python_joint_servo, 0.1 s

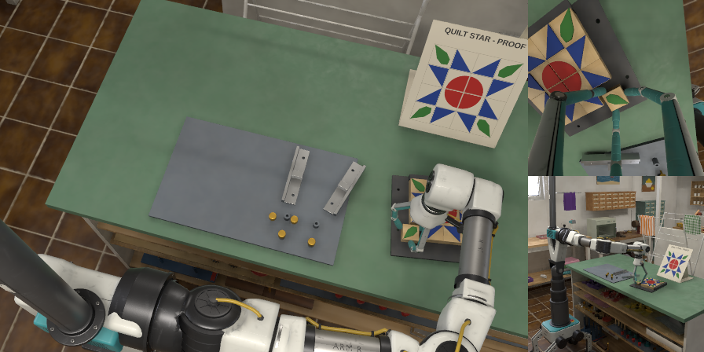R joints 61 90 -68 87 -90 80 48, 424 -574 32, 0 0 -100, -63 77 0, 43, tips 0 -29 199, 21 13 199, -26 15 200. Torso joints 325. Base. Camera -82 -333 1333, 39 10 -91, 25 -97 0
arm.servo_j([1.072, 1.564, -1.183, 1.517, -1.568, 1.404, 0.839])
arm.gripper.move(0.043)
arm.move_thumb(0.000, -0.029, 0.199)
arm.move_index(0.021, 0.013, 0.199)
arm.move_middle(-0.026, 0.015, 0.200)
torso.move(0.325)
base.move(0.000, 0.000, 0.000)

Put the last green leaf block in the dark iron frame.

arm.servo_j([1.073, 1.564, -1.183, 1.518, -1.568, 1.403, 0.839])
arm.gripper.move(0.046)
arm.move_thumb(0.000, -0.030, 0.199)
arm.move_index(0.023, 0.013, 0.199)
arm.move_middle(-0.026, 0.016, 0.199)
